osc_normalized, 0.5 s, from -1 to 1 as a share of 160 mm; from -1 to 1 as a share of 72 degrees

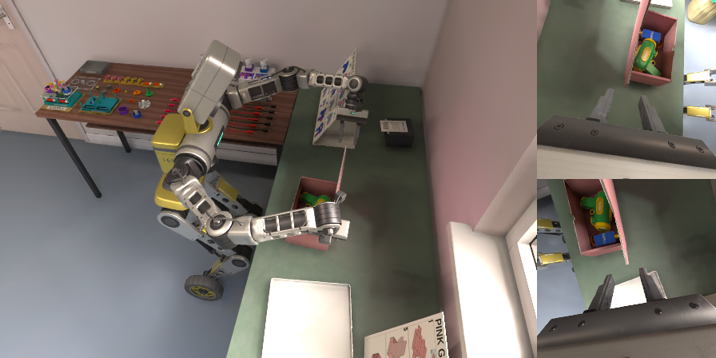R 538 -328 1006, 3 36 -93, 100 -8 0, 44. L 575 118 984, -5 -55 -83, -100 8 0, 44. Base. Camera 529 -945 1942, -17 64 -75, 98 20 -5

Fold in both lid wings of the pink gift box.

[0.012, 0.086, -0.226, 0.000, 0.000, 0.000, 0.46, -0.009, -0.105, -0.160, 0.000, 0.000, 0.000, 0.45, 0.000, 0.000, 0.000]
